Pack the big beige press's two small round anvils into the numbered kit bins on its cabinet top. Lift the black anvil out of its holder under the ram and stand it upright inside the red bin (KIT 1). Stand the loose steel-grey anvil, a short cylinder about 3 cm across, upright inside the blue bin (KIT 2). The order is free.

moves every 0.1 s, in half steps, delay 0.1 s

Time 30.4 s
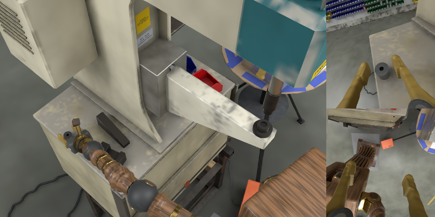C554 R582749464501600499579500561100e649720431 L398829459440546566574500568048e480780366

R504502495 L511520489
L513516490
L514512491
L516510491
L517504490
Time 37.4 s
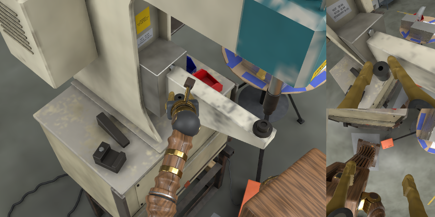C554 R582749463501600499579500561100e649720432 L512743435497552585600501503031e493734317

L598460519518514503500
L571476532513510501500
L538490528
L519496516504502500500
hold
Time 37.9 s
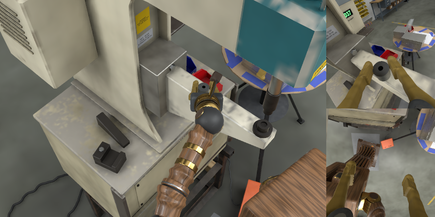C554 R582749464501600499579500561100e649720432 L525737440502545589600502497031e496732322

hold
hold
hold
hold
hold
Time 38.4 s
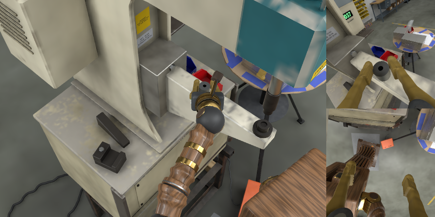C554 R582749463500600499579500561100e649720431 L525737440502544590600502497031e496731322

L499502497
L499502497
hold
hold
hold
L503504510499502497500
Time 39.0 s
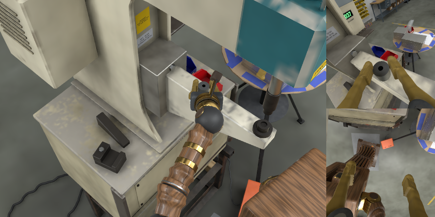C554 R582749463501600499579500561100e649720431 L525737441502544590600502497031e496732322

L504508523498504495500
L505516526
L503524519
L503524508
L503522499
